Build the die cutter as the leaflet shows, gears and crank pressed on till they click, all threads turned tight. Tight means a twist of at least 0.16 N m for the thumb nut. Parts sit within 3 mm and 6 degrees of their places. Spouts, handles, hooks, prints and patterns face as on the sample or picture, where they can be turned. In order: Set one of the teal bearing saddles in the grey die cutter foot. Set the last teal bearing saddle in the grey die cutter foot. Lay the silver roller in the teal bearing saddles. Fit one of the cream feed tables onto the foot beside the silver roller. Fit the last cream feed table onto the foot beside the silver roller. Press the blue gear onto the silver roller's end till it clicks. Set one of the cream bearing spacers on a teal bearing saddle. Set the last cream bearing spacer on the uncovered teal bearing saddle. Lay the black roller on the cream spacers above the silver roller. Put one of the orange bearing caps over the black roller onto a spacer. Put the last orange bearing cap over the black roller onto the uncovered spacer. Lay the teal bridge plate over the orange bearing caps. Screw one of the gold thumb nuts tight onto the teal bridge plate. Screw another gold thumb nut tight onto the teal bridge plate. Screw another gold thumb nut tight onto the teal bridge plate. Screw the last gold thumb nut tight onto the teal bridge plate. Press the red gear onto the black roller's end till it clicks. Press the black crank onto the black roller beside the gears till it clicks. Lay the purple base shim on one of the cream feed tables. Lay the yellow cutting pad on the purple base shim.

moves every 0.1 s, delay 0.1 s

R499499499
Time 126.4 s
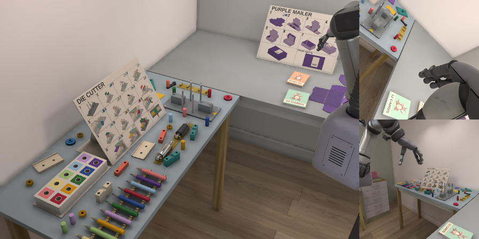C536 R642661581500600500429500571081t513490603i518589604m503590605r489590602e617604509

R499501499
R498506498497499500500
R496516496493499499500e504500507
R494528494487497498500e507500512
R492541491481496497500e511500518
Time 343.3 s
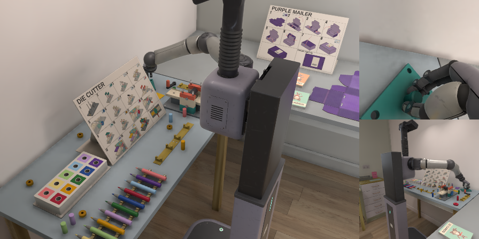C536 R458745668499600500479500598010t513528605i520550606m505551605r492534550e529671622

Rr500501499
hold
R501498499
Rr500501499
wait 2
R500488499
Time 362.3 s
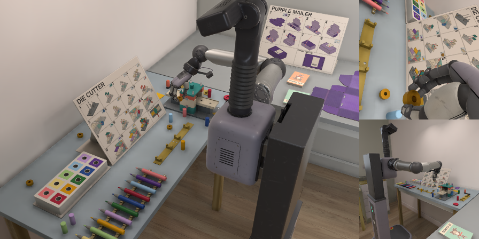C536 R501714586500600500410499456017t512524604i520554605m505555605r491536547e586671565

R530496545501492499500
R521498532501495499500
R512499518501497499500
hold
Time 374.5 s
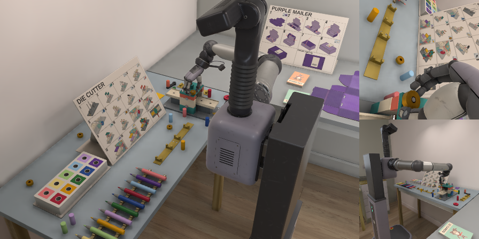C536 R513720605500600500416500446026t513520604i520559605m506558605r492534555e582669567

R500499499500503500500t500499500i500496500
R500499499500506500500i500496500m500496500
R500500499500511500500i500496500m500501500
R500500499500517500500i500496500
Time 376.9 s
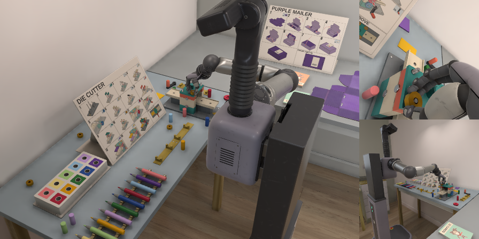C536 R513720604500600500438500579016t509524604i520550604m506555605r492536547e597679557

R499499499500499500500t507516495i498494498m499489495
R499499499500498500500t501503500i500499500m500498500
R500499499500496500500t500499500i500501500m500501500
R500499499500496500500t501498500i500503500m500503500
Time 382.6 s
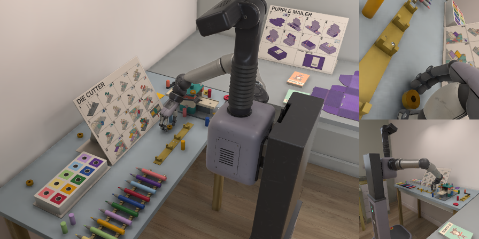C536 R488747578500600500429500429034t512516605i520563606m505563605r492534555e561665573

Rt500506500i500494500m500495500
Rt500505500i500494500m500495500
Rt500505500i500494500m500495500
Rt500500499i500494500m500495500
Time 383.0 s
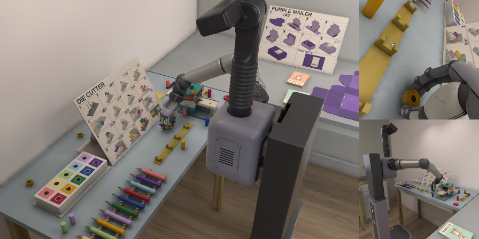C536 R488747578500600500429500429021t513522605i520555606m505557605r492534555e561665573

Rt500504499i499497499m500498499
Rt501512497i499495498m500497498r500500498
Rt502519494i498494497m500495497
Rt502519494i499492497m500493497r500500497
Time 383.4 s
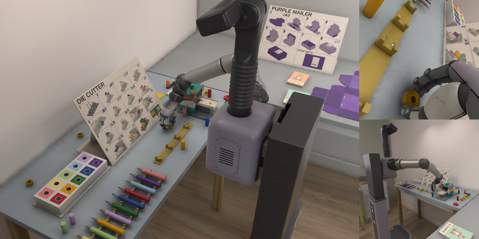C536 R488747578500600500429500429018t512523605i520553605m505555605r492534554e561665573

Rm499492497
Ri498490497r500500498
Rr500500498
Rr500500498
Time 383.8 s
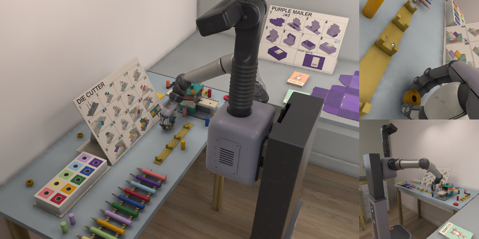C536 R488747578500600500429500429017t513525604i520553605m505555605r492534552e561665573

hold
Ri499491497r500500498
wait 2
Rr500501499
R499499499
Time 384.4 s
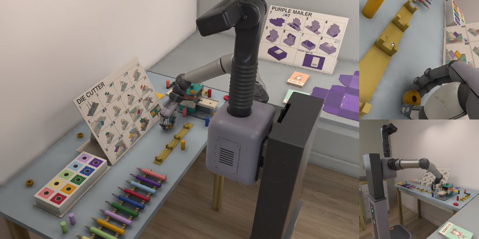C536 R488747578500600500429500429017t513525604i520553605m505555605r492534548e561665573

hold
Rr500501499
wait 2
R500490499
R501479500
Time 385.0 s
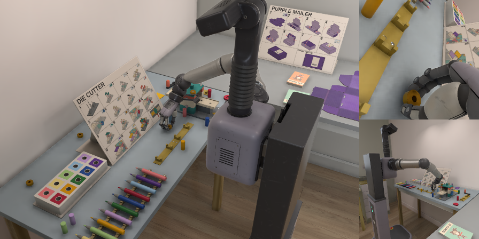C536 R488747578500600500429500429017t513525604i520553605m505555605r492536547e561665573

R502463504500503500500
R506452510500507500500
R511444521500514500500
R516442532500519500500
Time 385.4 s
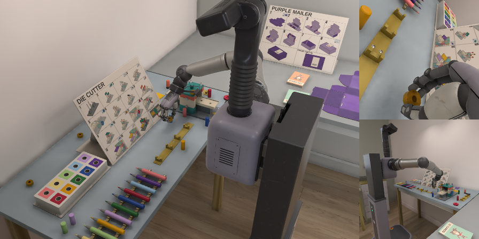C536 R489735580500600500426500432017t513525604i520553605m505555605r492536547e565663572

R521445543500523500500t500516495r500501499
R524450550500525500500
R527458556500526500500
R528464560500526500500
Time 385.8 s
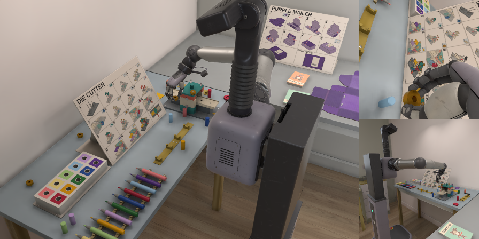C536 R494719593500600500413500450017t512524604i520553605m505555605r492536547e576664570

R530473563500525499500
R530480564500524499500
R528491559501521499500
R524501551501518500500
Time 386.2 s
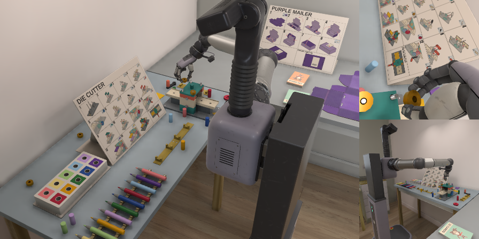C536 R505709616500600499402500481017t511524604i520553605m505555605r492537546e578664569

R518509537501513500500
R512512524501509500500
R506509512
hold
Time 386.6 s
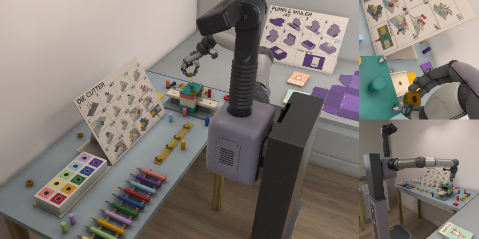C536 R511711628500600499400500495017t511524604i520553605m505555605r492537546e574662570

hold
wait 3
R500500498
R500502498t502517495
R500504498
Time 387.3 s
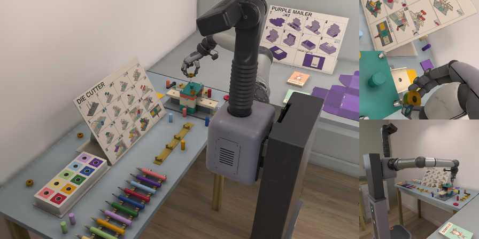C536 R512713629500600500400500497017t511524604i520553605m505555605r492537546e574662570

R500506498
R500506498
R500506498
R500506498
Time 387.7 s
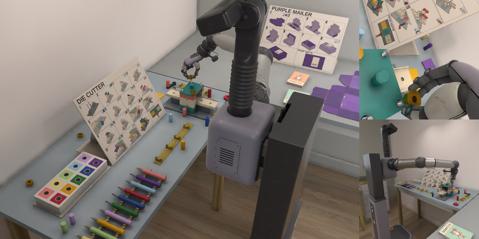C536 R512715629500600500400500497017t512524604i520553605m505555605r492537546e574663570

R500506498
R500506498
R500506499
R500506499
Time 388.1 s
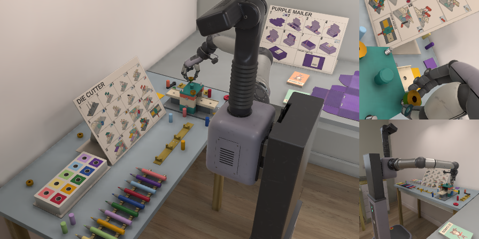C536 R512717629500600500400500497017t512524604i520553605m505555605r492537546e574663570

R500505499
R500504499
hold
hold
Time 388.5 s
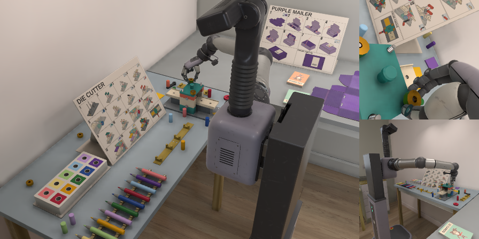C536 R512719629500600500400500497017t512524604i520553605m505555605r492537546e574663571

R500499499
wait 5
R498501499t502514496i499493498m500493498
R497502499t501505499i500497499m500497499
R496502500t500499500i500501500m500501500
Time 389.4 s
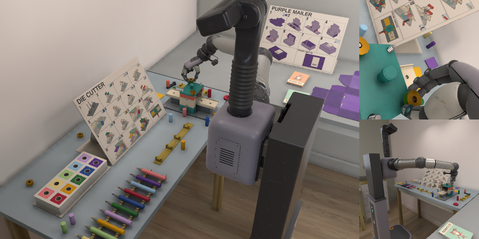C536 R512719629500600500400500497017t512524604i520553605m505555605r492537546e573663571

R495502500t500499500i500502500m500503500
R494501500t500498499i500504500m500504500
R494501500t500498499i500505500m500505500
R494500500t500497499i500506500r500498504
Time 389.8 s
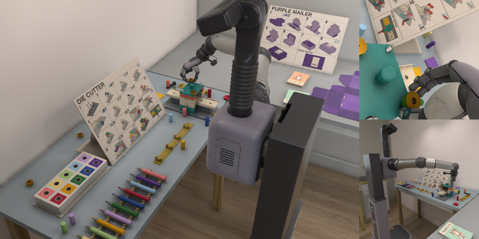C536 R511719629500600500400500497024t512519605i520555605m505557605r492537546e572663571

R494500499t500499500r500497505
R494500493r500498506
R493500488m501501500r500499505
R490500486t500504500r500500504
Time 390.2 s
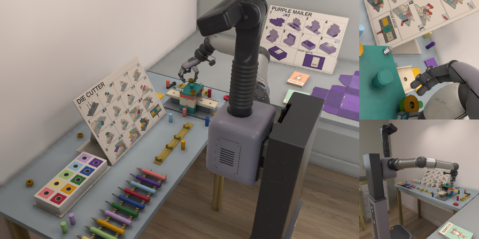C536 R509719629500600500400500497036t511513604i520561605m505561605r492534552e571662571

R485500488t502506500
R481500494t502509500
R480500502t501510499i500501500
R484500510t499510499
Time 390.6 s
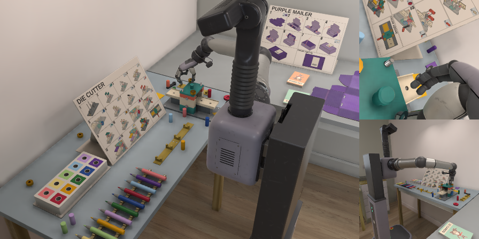C536 R506719625500600500400500497037t514512605i520561605m506561605r492534555e572662571

R491500516t497508499
R500500517t496504499
R508499515t496500500
R514499509t496497500
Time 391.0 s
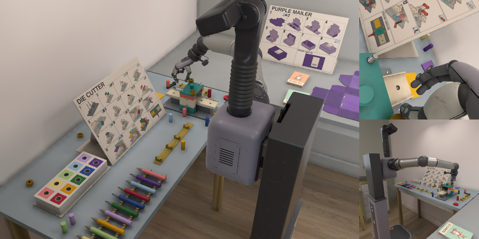C536 R502720630500600500400500497025t514524603i520562605m506561605r492534555e564661572

R517499503t497495501
R518499495t499493501
R516499487t501491502
R509499481t503491501
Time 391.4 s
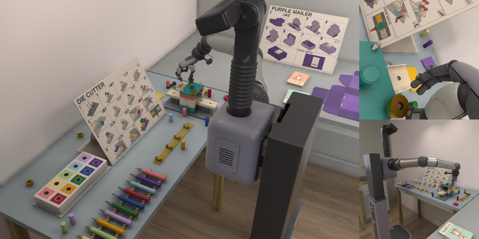C536 R507720632500600500400500497026t507523603i520562605m506561605r492534555e565661572

R501499478t507491501
R491499480t509496501
R484499486t509501501
R480499494t507504500
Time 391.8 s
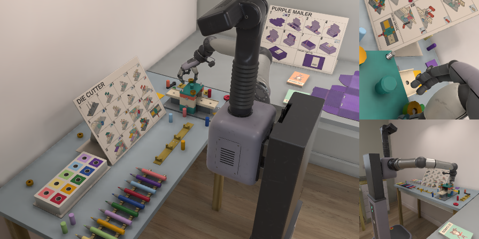C536 R508720627500600500400500497039t511510605i520562605m506561605r492534555e573663571

R481499503t504507500
R486499510t501508500
R492499515t498508500
R501499517t496506499
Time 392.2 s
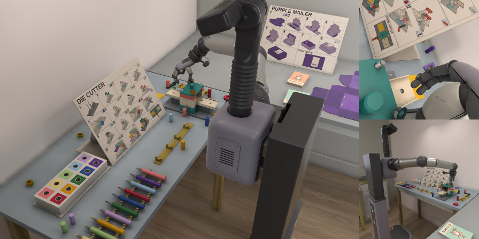C536 R502719627500600500400500497033t519516605i520562605m506561605r492534555e568661572

R509500516t494503499
R515500510t494499500
R519500502t494496500
R519500494t496493501
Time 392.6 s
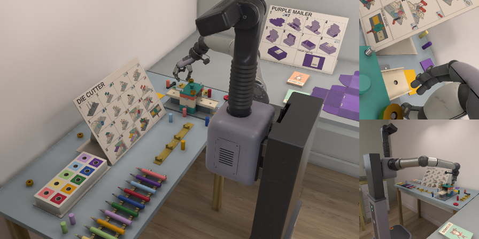C536 R504719632500600500400500497024t513525603i520562605m506561605r492534555e562661573

R517500486t498491501
R509500481t501490502
R501499478t506491502
R491499480t510496501
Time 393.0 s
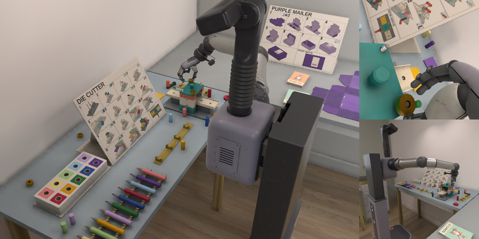C536 R509720630500600500400500497034t504515604i520562605m506561605r492534555e570662571

R484499486t510501500
R481500495t508505500
R481500503t505508500
R486500511t501509500
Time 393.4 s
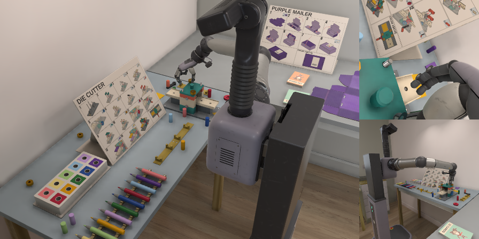C536 R505719626500600500400500497039t516510605i520562605m506561605r492534555e572662571

R493499515t498508499
R502499517t496506499
R509500515t494503499
R516500510t494500500
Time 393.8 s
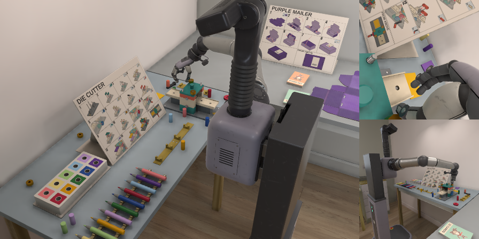C536 R502719631500600500400500497027t518522604i520562605m506561605r492534555e564660572

R520500503t494496501
R521500494t496494501
R519500485t498491502
R511499478t501491501
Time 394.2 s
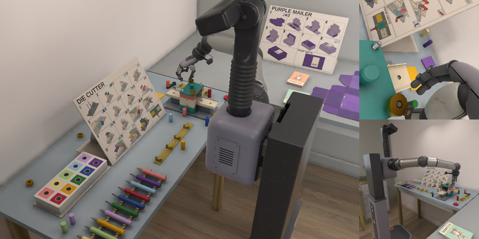C536 R508719632500600500400500497026t508523603i520562605m506561605r492534555e565661572

R501499474t505492501
R488499477t507496501
R479499484t507500501
R476499496t505502500
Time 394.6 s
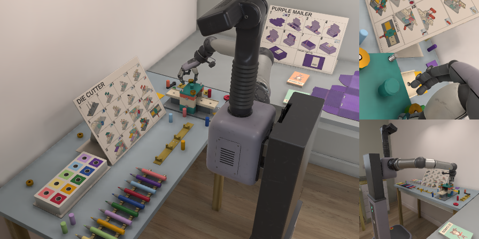C536 R508719625500600500400500497036t511513605i520562605m506561605r492534555e574663570

R478499507t501504499
R485500516t499503499
R492499521t498502500
R503499521
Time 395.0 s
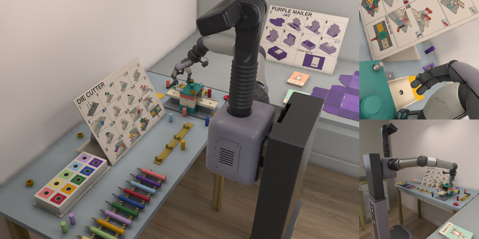C536 R501720628500600500400500497032t514517604i520562605m506561605r492534555e567660572

R511499519
R511499512
hold
R502498500
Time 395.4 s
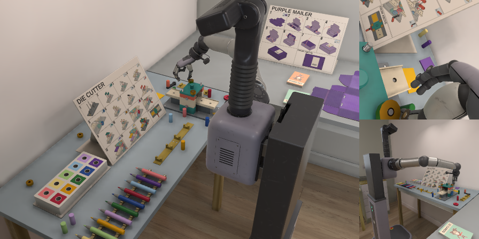C536 R504720634500600500400500497032t513517605i520562605m506561605r492534555e560661573

hold
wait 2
R509499497
R517499495
R523499488
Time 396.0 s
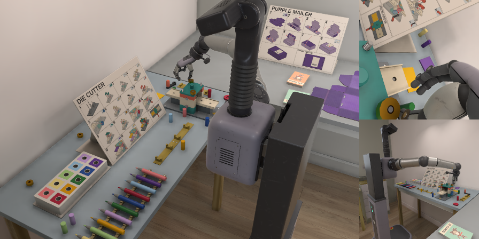C536 R504719634500600500400500497032t513517605i520562605m506561605r492534555e560661573

R521499483
R514500484t502499500
R506499489
hold
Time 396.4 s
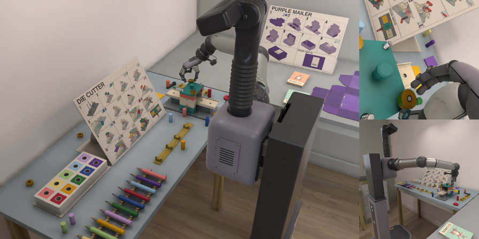C536 R511719630500600500400500497032t512517605i520562605m506561605r492534555e571662571

hold
hold
hold
R500499498t500504500i500497500m500497500
R501499498500501500500t500505500i500496500m500496500
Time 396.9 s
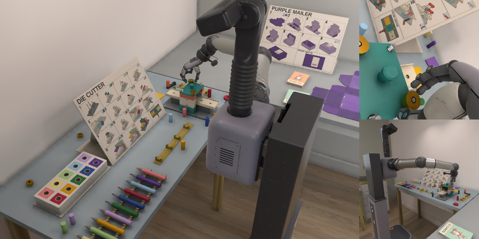C536 R511720629500600500400500497032t513517604i520562605m506561605r492534555e573662571

Ri500496500m500496500
R501499498500502500500t500504500i500496500m500496500
R500499498500504500500t500504500i500496500m500496500
R500499498500506500500t500502500i500496500m500496500
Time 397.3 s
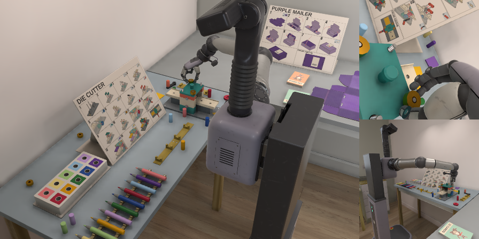C536 R512720629500600500400500498024t513521605i520558605m506557605r492534555e574663571

R499499499500511500500t500499500i500496500m500501500
R500500499500516500500i500496500
R500500499500525500500i500496500
R500499498500531500500t501511498i499497499m499495499r500500499
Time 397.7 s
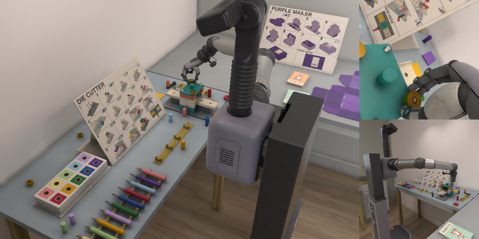C536 R512720629500600500400500509021t513521605i520553605m506557605r492534555e577664570

R500499499501536500500t501518495i498494498m499491498r500500497
R500499500501538500500t502520493i498492497m499489496
R499499500501539500500t503519493
R499499500500539500500m500488495r500500498
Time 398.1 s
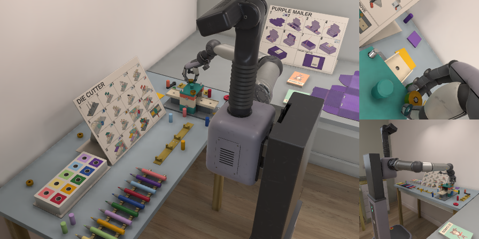C536 R512720629501600500411501545017t512525604i520552605m505556605r492534553e584671567

R499499500500538500500t502519493i498491496r500500498
R500499500500538501500t502518494i498492497r500500498
R500499500501539500500t503520493i498491497r500500498
R500498500501539500500t504523491i498490496m499486494r500500498
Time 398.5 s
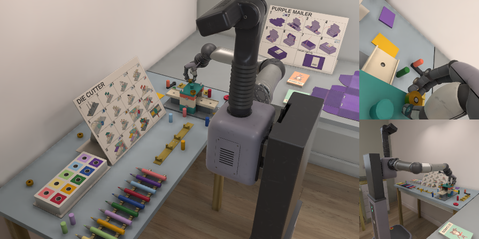C536 R511720629501600500438501578016t511525604i520551605m506556605r492534551e586672566

R500499500501539500500t505525490i498489496m499485494r500501498
R500498500500538500500t506526489i498488496m499484493
R501498500500531500500i498489496r500501499
R501498500500523500500t508527489
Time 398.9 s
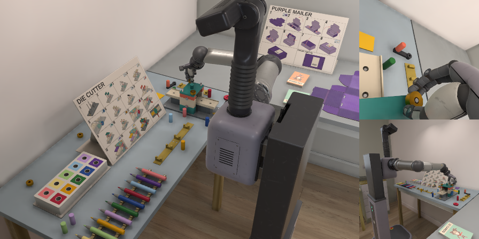C536 R511720629500600500477500597016t509525604i520550604m506557605r492535548e582668568

R501498500500517500500
R502499500500514500500t510527488r500501499
R502499499500514500500
R502499499500514500500
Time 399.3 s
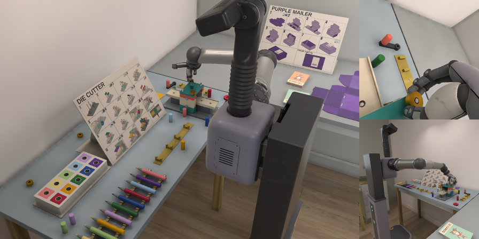C536 R510720629500600500500500600016t508525604i520550604m507557605r492535548e577664569

R502499499500514500500t511527488m498483492
R502498499500513499500t507527488i498489496m498480491
R503498499499513500500
R501498498500498500500
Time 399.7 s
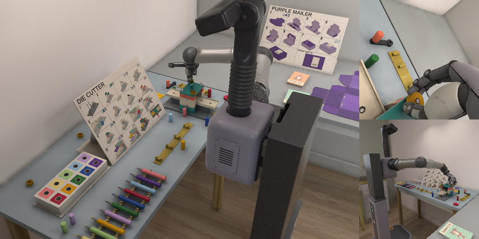C536 R510720629500600501513499599013t512527603i519548604m507557605r492536547e574662570

hold
hold
Ri499491497m496480491
hold
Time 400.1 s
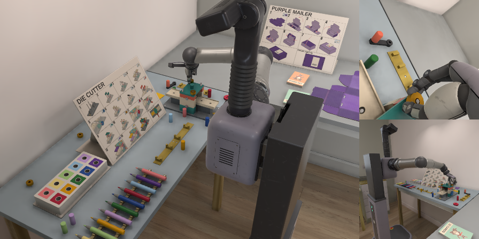C536 R510720629500600501513499599012t513527604i519548604m508556605r492536547e574662570

R500498498500500500500
hold
Rm496479490
hold
Rt504522491i498493497m495481491
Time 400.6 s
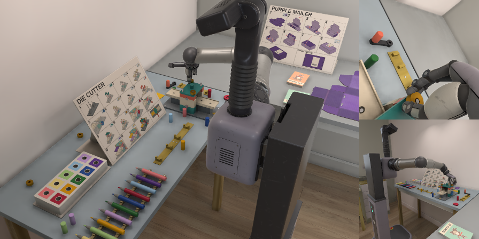C536 R510720629500600501512499599012t513527604i520547605m510555605r492536547e574662570

R500498498500499500500t502509498i499497499m497493498
R501499498500497500500t500499500i500501500m500501500
R501499498500496500500t501498500i500502500m501502500
R501499498500495500500t501498500i500503500m501503500
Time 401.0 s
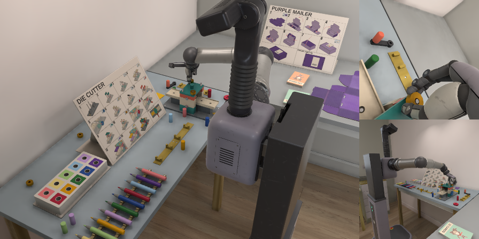C536 R510720629500600501510499599016t513525604i521549605m509558606r492536547e575662570

R501499499500495500500t501497500i500503500m501503500
R501499499500495500500t500493500i500511500m499506499r500499503
Ri500513500m497503499r500499504
R500499499500498500500i499510500m497500500r500499504
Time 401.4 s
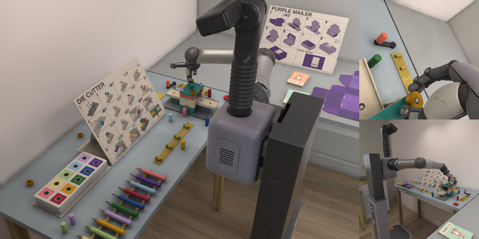C536 R510720629500600501505499600027t513520604i521557605m509563605r492535548e576664570

R499499499i499503500m498498500r500499505
Ri500499500r500499504
Ri500498500m499499500r500499503
Rm499500500r500500502
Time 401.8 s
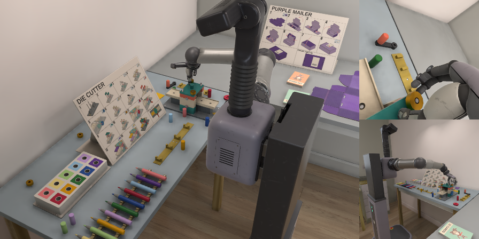C536 R510720629500600501503499600032t513517604i520562605m506561605r492534554e576664570

R501499499
R504498498499500500500
R506498498
hold
hold
